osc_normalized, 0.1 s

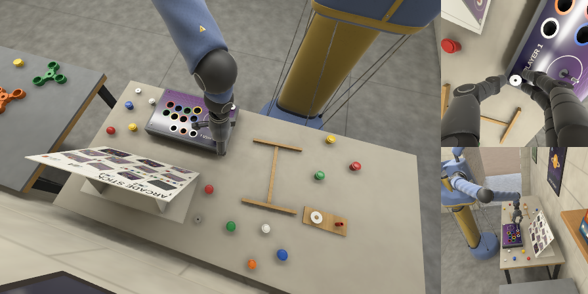R 687 -317 86, 0 -1 -100, -87 -49 1, 28, tips 0 -26 177, 15 24 178, -15 25 178. Base. Camera 971 -183 765, -36 -17 -92, -40 92 -1

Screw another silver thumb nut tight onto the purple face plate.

[0.003, 0.002, 0.004, 0.001, 0.001, 0.283, 0.63, 0.000, 0.000, 0.000, 0.000, 0.000, 0.000, 0.000, 0.000, 0.000, 0.000, 0.000, 0.000]
